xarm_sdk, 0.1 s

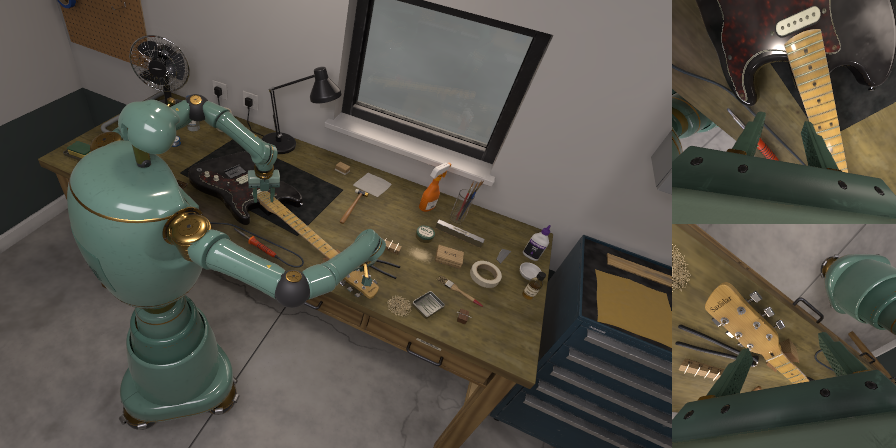R 450 -485 129, 8 31 -95, -96 30 1, 90. L 452 -30 129, 1 3 -100, 84 -55 0, 50. Base. Camera -313 -1019 1225, 56 46 -69, 71 -69 12
right.set_servo_cartesian([450.2, -484.7, 129.1, 179.1, 18.6, -107.5])
right.set_gripper_position(695)
left.set_servo_cartesian([452.3, -29.6, 129.5, -179.8, -1.8, 56.7])
left.set_gripper_position(386)
base.move(0.0, 0.0, 0.0)

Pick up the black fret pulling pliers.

right.set_servo_cartesian([450.1, -484.6, 129.2, 179.1, 18.7, -107.5])
left.set_servo_cartesian([461.2, -68.2, 132.0, -180.0, -0.1, 58.1])
